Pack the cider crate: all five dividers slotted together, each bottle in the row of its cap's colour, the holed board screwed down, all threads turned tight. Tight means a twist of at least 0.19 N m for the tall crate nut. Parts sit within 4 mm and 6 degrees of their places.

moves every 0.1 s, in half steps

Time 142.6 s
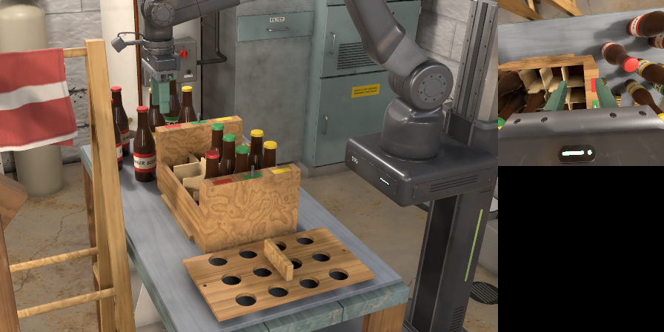C526 R454621580500600500457501590048e540527586

R442512589
R450510576
R462506558
R477502535
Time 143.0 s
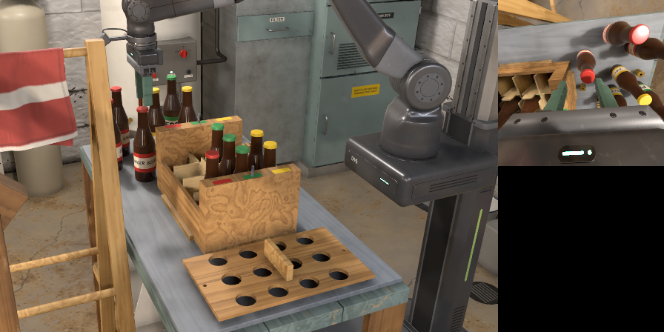C526 R443624597500600500457501590048e531534593

hold
hold
hold
hold
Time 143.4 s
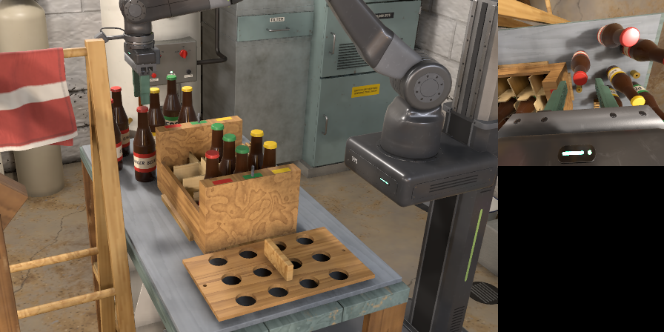C526 R442624598500600500457500590048e530535594

hold
R502498496
hold
hold
hold
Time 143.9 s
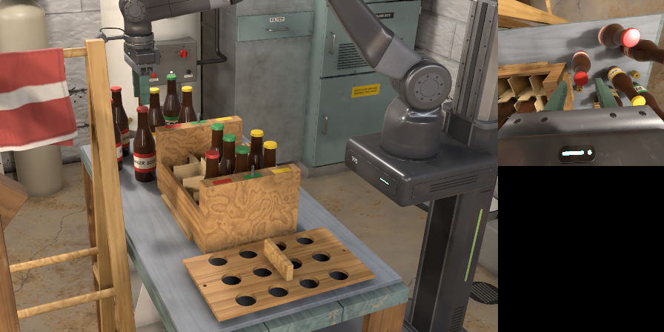C526 R442624598500600500457500590048e530535593

R504516499
R504536499
R504548499
R502548500
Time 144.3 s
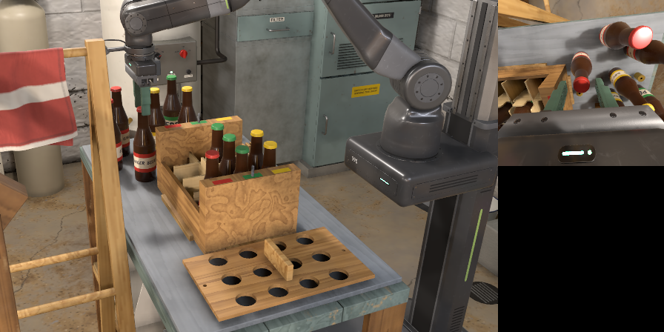C526 R442630598500600500457500590048e528537593

R502538500
R504528501
R504514499
hold
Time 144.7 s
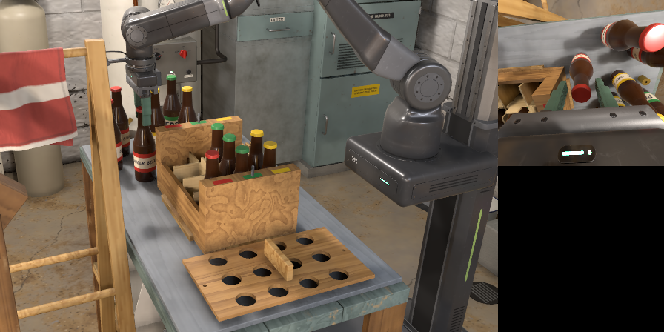C526 R442637598500600500457500590048e526539593

hold
R502496500500500500460
R502498500500500500460
R502498500500500500460
R502498498500500500460
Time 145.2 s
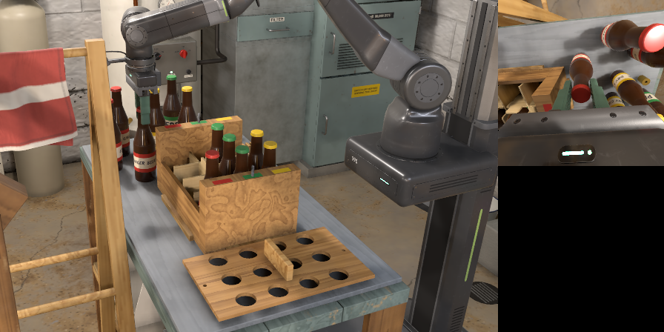C526 R442637598500600500457500590030e526539593

hold
hold
R502494498
R504478499
R504454497
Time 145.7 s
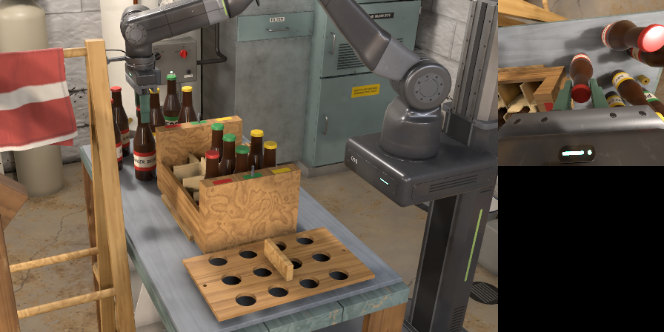C526 R442635598501600500457500590029e527539593

R504424497
R507404495
R507390493
R507386493
